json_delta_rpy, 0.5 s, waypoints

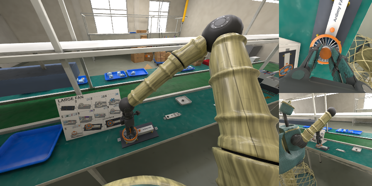R 516 -16 82, 0 0 -100, -99 -14 0, 33. Head -10 36. Camera 137 -16 658, 80 -15 -58, -18 -98 0

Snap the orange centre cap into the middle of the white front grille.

{"arm": {"position": {"x": -0.6, "y": -1.1, "z": -11.4}, "grip": 0.22}, "head": {"pan": 0.1, "tilt": 0.0}}
